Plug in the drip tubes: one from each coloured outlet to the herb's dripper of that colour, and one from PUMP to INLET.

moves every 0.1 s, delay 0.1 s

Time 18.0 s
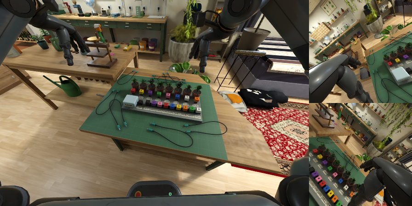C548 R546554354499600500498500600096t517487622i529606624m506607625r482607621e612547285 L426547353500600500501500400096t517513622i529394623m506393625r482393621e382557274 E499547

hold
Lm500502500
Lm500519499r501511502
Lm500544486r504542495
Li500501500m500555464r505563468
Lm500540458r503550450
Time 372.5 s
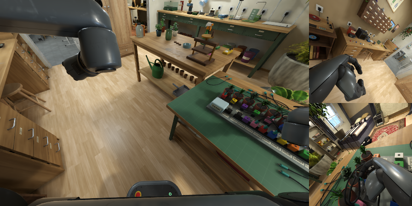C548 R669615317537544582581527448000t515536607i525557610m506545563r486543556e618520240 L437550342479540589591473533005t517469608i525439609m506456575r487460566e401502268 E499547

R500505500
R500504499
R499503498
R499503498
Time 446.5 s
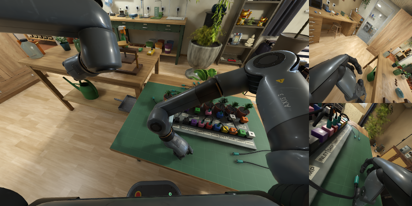C548 R528636293501600501583499444028t517516607i527577609m506544574r487541566e576542310 L437551342479540589591474533005t517469608i525439609m506456575r487460566e401502268 E499547

hold
hold
hold
hold
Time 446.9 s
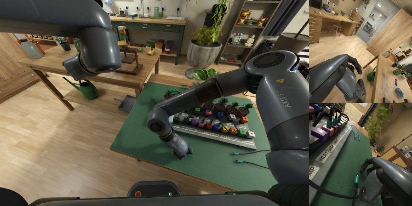C548 R528636293501600501583499444028t517516607i527577609m506544574r487541566e576542310 L437551342479540589591474533005t517469608i525439609m506456575r487460566e401502268 E499547

hold
hold
hold
hold
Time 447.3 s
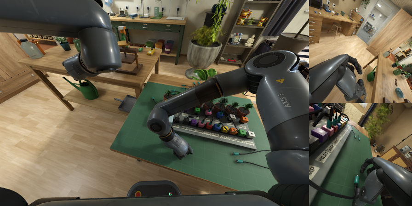C548 R528636293501600501583499444028t517516607i527577609m506544574r487541566e576542310 L437551342479540589591474533005t517469608i525439609m506456575r487460566e401502268 E499547

R500498500
R500493500
R500486500
R500477500
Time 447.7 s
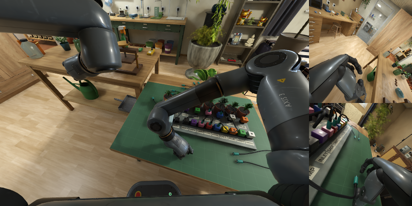C548 R528634293501600501583499444028t517516607i527577609m506544574r487541566e576540309 L437551342479540589591474533005t517469608i525439609m506456575r487460566e401502268 E499547

R500470500
R500467500
R500471500
R500484500
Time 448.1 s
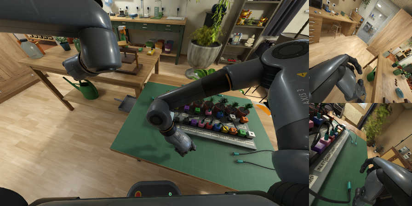C548 R528621293501600501583500444028t517516607i527577609m506544574r487540566e580533306 L437551342479540589591474533005t517469608i525439609m506456575r487460566e401502268 E499547

hold
hold
hold
hold
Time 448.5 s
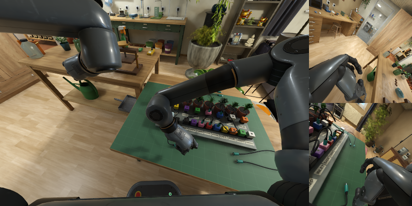C548 R528619293501600501583499444028t517516607i527577609m506544574r487541566e580532306 L437551342479540589591474533005t517469608i525439609m506456575r487460566e401502268 E499547

hold
hold
hold
hold
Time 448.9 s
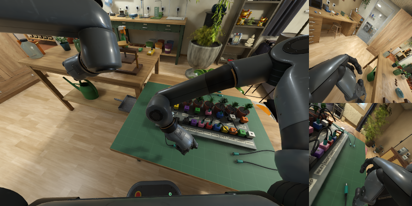C548 R528619293501600501583499444028t517516607i527577609m506544574r487541566e580532306 L437551342479540589591474533005t517469608i525439609m506456575r487460566e401502268 E499547

hold
hold
hold
hold
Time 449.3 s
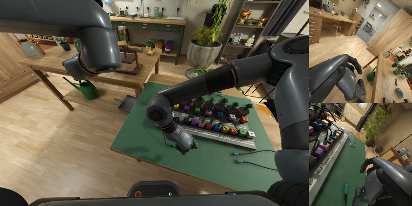C548 R528619293501600501583499444028t517516607i527577609m506544574r487541566e580532306 L437551342479540589591474533005t517469608i525439609m506456575r487460566e401502268 E499547

hold
hold
R510492504
R520484509e522487486
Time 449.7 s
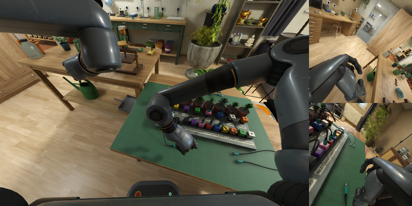C548 R528618293501600501583499444028t517516607i527577609m506544574r487541566e582531305 L437551342479540589591473533005t517469608i525439609m506456575r487460566e401502268 E499547

R529478513e530484479
R535475515e535484473
R538474517e536486469
R538474517e533490468
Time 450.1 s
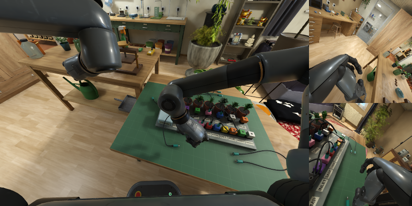C548 R542608299501600501583500444028t517516607i527577609m506544574r487541566e597525293 L437551342479540589591474533005t517469608i525439609m506456575r487460566e400502268 E499547

R539475518e530492467
R540477518e528495467
R541479519e525497468
R541480519e520499471
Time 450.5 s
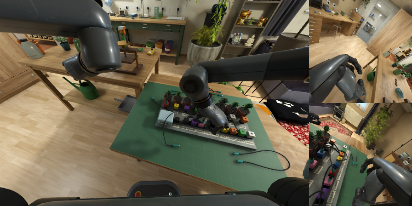C548 R559598307500600501583500444028t517516607i527577609m506544574r487541566e609523279 L437551342479540589591473533005t517469608i525439609m506456575r487460566e400502268 E499547

R542482520e517501473
R541484519e514502476
R536487517e510502482
R527490513e506501489
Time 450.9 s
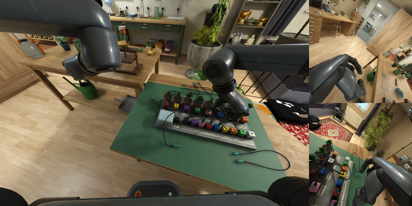C548 R578590315501600501583500444028t517516607i527577609m506544574r487541566e615523268 L437550342479540589591474533005t517469608i525439609m506456575r487460566e400502268 E499547

R515495508500500500500
hold
hold
hold
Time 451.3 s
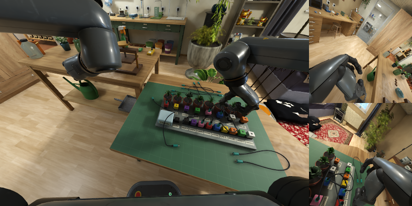C548 R583588318500600501583500444028t517516607i527577609m506544574r487541566e616524267 L437551342479540589591474533005t517469608i525439609m506456575r487460566e400502268 E499547

hold
hold
B496500503
B486500513
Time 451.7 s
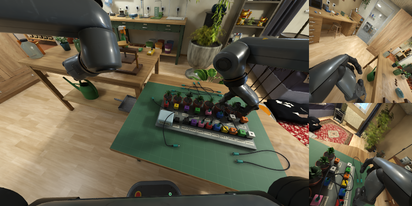C548 R583588318501600501583500444028t517516607i527577609m506544574r487541566e616524266 L437551342479540589591474533005t517469608i525439609m506456575r487460566e400502267 E499547

B472499527
B458498540
R498497496 L497497494 B448498548
L498498495 B443497551
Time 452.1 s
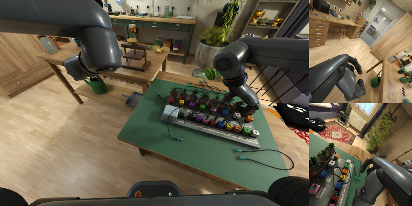C548 R583588318501600501583500444028t517516607i527577609m506544574r487541566e616524267 L437551342479540589590473533005t517469608i525439609m506456575r487460566e401502268 E499547

B442497553
B446497549
B453498541
B463499532
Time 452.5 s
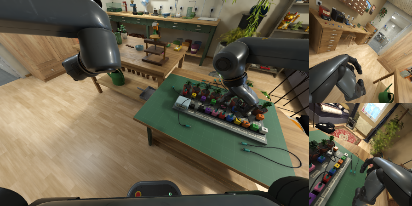C548 R583588318501600501583500444028t517516607i527577609m506544574r487541566e617524268 L437551342479540589591473533005t517469608i525439609m506456575r487460566e401502273 E499547

B477499519
B491500506
R502502503 L502502505 B499500495
B501500486
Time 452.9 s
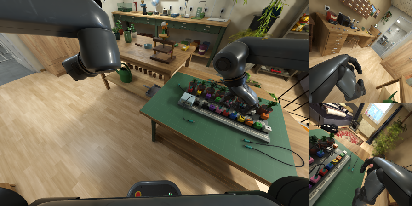C548 R583588318501600501583500444028t517516607i527577609m506544574r487541566e616524267 L437551342479540589591473533005t517469608i525439609m506456575r487460566e400502268 E499547

B500500478
L501498498 B500500470
B500500462
R501500500 B500500454
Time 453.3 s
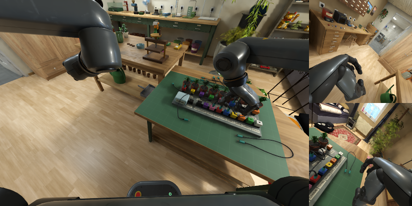C548 R583588318501600501583500444028t517516607i527577609m506544574r487541566e616524267 L438550342479540589591473533005t517469608i525439609m506456575r487460566e401502268 E499547

B500500448
L501500500 B500500441
B500500435
R501500499 B500500430
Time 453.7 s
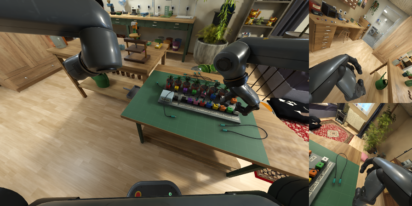C548 R583588318501600501583500444028t517516607i527577609m506544574r487541566e616524266 L438551342479540589591473533005t517469608i525439609m506456575r487460566e401502268 E499547

R501500499500501500500 L501500500 B500500426
B500500422
B500500419
B500500418
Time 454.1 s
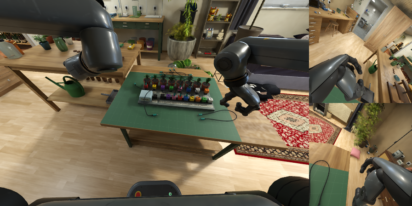C548 R584588317501600501582500443028t517516607i527577609m506544574r487541566e616524266 L438551342479540589591474533005t517469608i525439609m506456575r487460566e401502268 E499547

B500500417
B500500416
B500500417
B500500421
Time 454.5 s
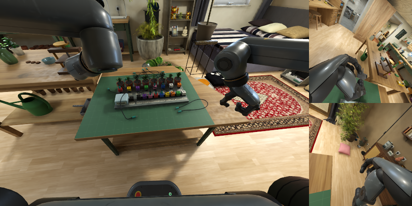C548 R584588317501600501582500443028t517516607i527577609m506544574r487541566e616524266 L438551342479540589591474533005t517469608i525439609m506456575r487460566e401502268 E499547

B500500424
B500500427
B500500431
B500500437
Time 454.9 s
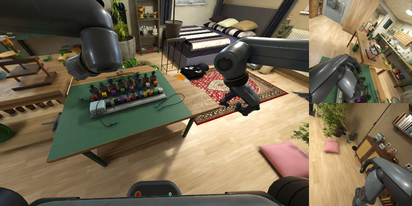C548 R584588317501600501582500443028t517516607i527577609m506544574r487541566e616524266 L438551342479540589591474533005t517469608i525439609m506456575r487460566e401502268 E499547

R500500500 B500500444
B500500451
L498500499 B500500458
R499500500 B500500466
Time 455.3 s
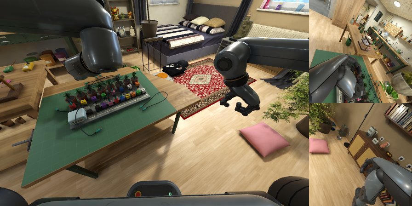C548 R584588318501600501582500443028t517516607i527577609m506544574r487541566e616524266 L438551342479540589591474533005t517469608i525439609m506456575r487460566e401502268 E499547

B500500474
R499500501 B500500482
R498500501 L498500500 B500500491
hold
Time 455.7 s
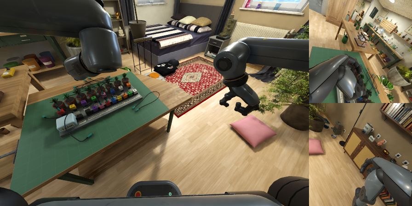C548 R583588318501600501582500443028t517516607i527577609m506544574r487541566e616524267 L437551342479540589591474533005t517469608i525439609m506456575r487460566e400502268 E499547

R499499500
hold
R500500500500499500500
hold
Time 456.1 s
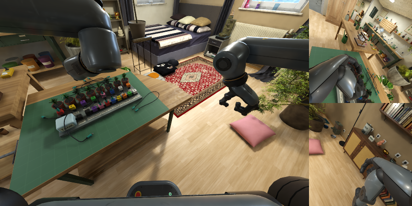C548 R583588318501600501583500444028t517516607i527577609m506544574r487541566e616524267 L437551342479540589591474533005t517469608i525439609m506456575r487460566e400502268 E499547

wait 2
L500501500
L499505499498500499500
L498511498495499496500
L497519497493498493500
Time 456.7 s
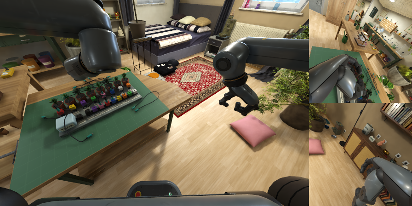C548 R583588318501600501583500444028t517516607i527577609m506544574r487541566e616524267 L437552342479542588590473534005t517469608i525439609m506456575r487460566e400503268 E499547

L497528495490498491500
L497535491487497489500e489516504
L497540488484496486500e486520504
L498544485482494483500e484522503
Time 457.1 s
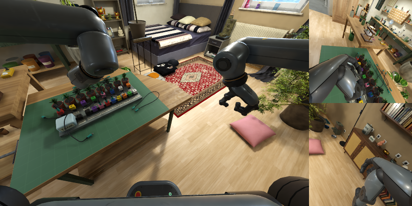C548 R583588318501600501583500444028t517516607i527577609m506544574r487541566e616524267 L436566338483559579584466543005t517469608i525439609m506456575r487460566e395509270 E499547

L499545481481493480500e483523499
L500546477480491478500e482525496
L502545474479489476500e481526493
L504543472479487474500e482526490
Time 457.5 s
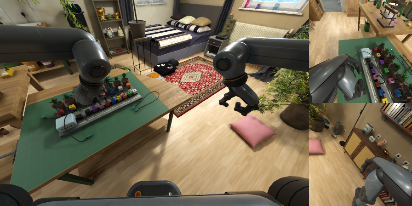C548 R583588318501600501583500444028t517516607i527577609m506544574r487541566e616524267 L436587328497583556565459564005t517469608i525439609m506456575r487460566e388520269 E499547

L506538471480485473500e482526486
L506532472481483473500e483525483
L506527475482480473500e484523480
L504522479483477474500e486520478
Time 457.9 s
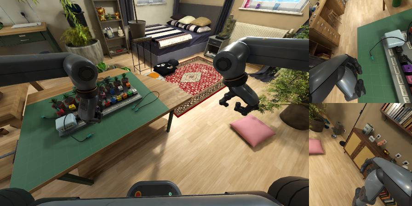C548 R583588318501600501583500444028t517516607i527577609m506544574r487541566e616524267 L440602315521592532530463588005t517469608i525439609m506456575r487460566e380531262 E499547

L501517483484475475500e488517476
L497513488486474477500e489514473
L492510493488473480500
L487509496489472482500
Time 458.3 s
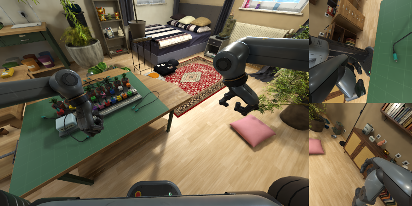C548 R583588318501600501583500444028t517516607i527577609m506544574r487541566e616524267 L441609309543587524484482597005t517469608i525439609m506456575r487460566e376536251 E499547

L483509500491472485500
L479509502492472488500
L476508503493473491500
L474507503494475493500
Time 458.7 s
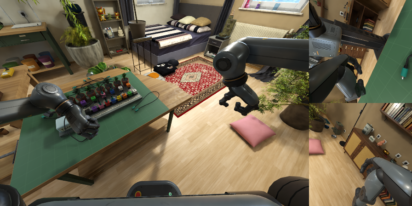C548 R583588318501600501583500444028t517516607i527577609m506544574r487541566e616524267 L433613309549581532443503582005t517469608i525439609m506456575r487460566e375536241 E499547

L473507502495478495500
L474507502495480497500
L476506501496483498500e504491491
L478505501497486499500
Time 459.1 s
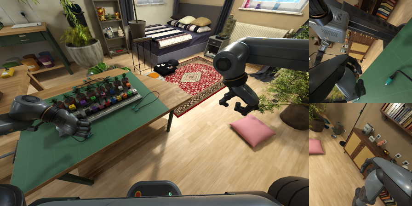C548 R583588318501600501583500444028t517516607i527577609m506544574r487541566e616524267 L422616311543581540420513559005t517469608i525439609m506456575r487460566e376533235 E499547

L480506500497487499500
L486504499498491500500
L492502499499495500500
hold
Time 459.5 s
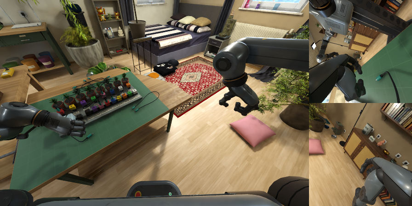C548 R583588318501600501583500444028t517516607i527577609m506544574r487541566e616524267 L415618311537582543412516545005t517469608i525439609m506456575r487460566e377531233 E499547

hold
hold
L502510497501498500500
L503521495501496500500
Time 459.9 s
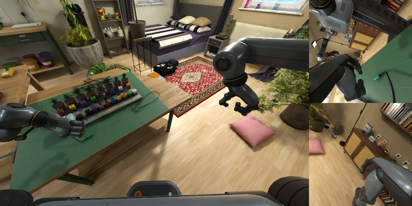C548 R583588318501600501583500444028t517516607i527577609m506544574r487541566e616524267 L414618311536582544412516544005t517469608i525439609m506456575r487460566e376531233 E499547

L502528496
L501530498
L500527500
L500521500
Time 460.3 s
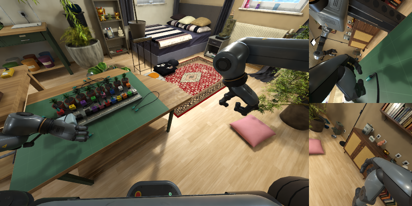C548 R583588318501600501583500444028t517516607i527577609m506544574r487541566e616524267 L415630310535582545410516541005t517469608i525439609m506456575r487460566e375536237 E499547

L500514500500500501500
L500509499
L500505499
Li500499501
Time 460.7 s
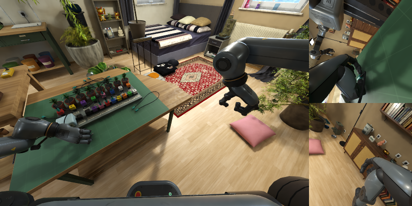C548 R583588318501600501583500444028t517516607i527577609m506544574r487541566e616524267 L415635310535582545410515541004t517469607i525439608m506456575r487460566e374539238 E499547

hold
Lt501501500
Lt501498500i500501501
L499501499t501496500i500503501
L498500498
